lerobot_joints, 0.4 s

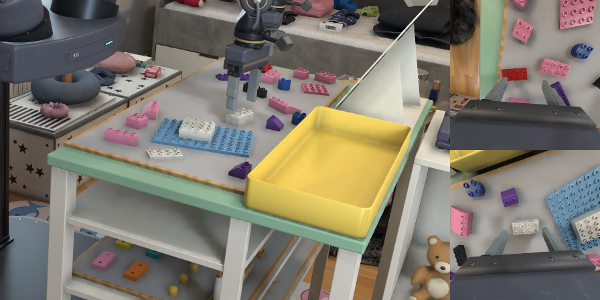R joints -34 67 -21 74 0 48 35, 534 -1 58, 0 1 -100, -18 -98 -1, 74. L joints 28 40 -3 92 -23 40 -6, 449 413 58, 0 0 -100, 14 -99 0, 74. Torso joints 535. Base. Camera 1007 -1461 545, -30 88 -37, 92 36 12
{"right_j1.pos": -34.4, "right_j2.pos": 67.5, "right_j3.pos": -20.8, "right_j4.pos": 74.4, "right_j5.pos": 0.5, "right_j6.pos": 48.0, "right_j7.pos": 34.7, "right_grip.pos": 67, "left_j1.pos": 27.8, "left_j2.pos": 40.1, "left_j3.pos": -3.4, "left_j4.pos": 92.4, "left_j5.pos": -22.6, "left_j6.pos": 39.7, "left_j7.pos": -5.5, "left_grip.pos": 67, "t1.pos": 534.9, "forward.pos": 0.0, "left.pos": 0.0, "turn_left.pos": 0.0}

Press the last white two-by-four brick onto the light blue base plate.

{"right_j1.pos": -34.4, "right_j2.pos": 67.5, "right_j3.pos": -20.8, "right_j4.pos": 74.5, "right_j5.pos": 0.5, "right_j6.pos": 48.0, "right_j7.pos": 34.7, "right_grip.pos": 67, "left_j1.pos": 29.9, "left_j2.pos": 40.6, "left_j3.pos": -4.8, "left_j4.pos": 89.4, "left_j5.pos": -19.7, "left_j6.pos": 41.0, "left_j7.pos": -2.6, "left_grip.pos": 67, "t1.pos": 535.0, "forward.pos": 0.0, "left.pos": 0.0, "turn_left.pos": 0.0}
